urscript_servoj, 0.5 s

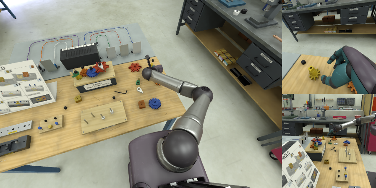R joints 45 108 82 86 16 -82 -26, 712 -94 81, 70 6 -71, 9 -100 1, 22, tips 15 21 125, 15 73 125, 6 43 74, -10 40 66, -22 39 59. Torso joints 765. Base. Camera 11 141 837, 53 -9 -85, -17 -99 0
servoj([0.7846, 1.8885, 1.4285, 1.5065, 0.2716, -1.4241, -0.4571])
rq_move(197)
set_thumb([0.015, 0.021, 0.125])
set_index([0.015, 0.073, 0.125])
set_middle([0.006, 0.043, 0.074])
set_ring([-0.010, 0.040, 0.066])
set_little([-0.022, 0.039, 0.059])
set_torso([0.765])
set_base([0.000, 0.000, 0.0000])

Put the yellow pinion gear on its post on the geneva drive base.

servoj([0.6308, 1.9074, 1.4389, 1.2261, 0.2822, -1.2860, -0.4581])
rq_move(196)
set_little([-0.021, 0.039, 0.058])
set_base([0.000, 0.000, 0.0001])
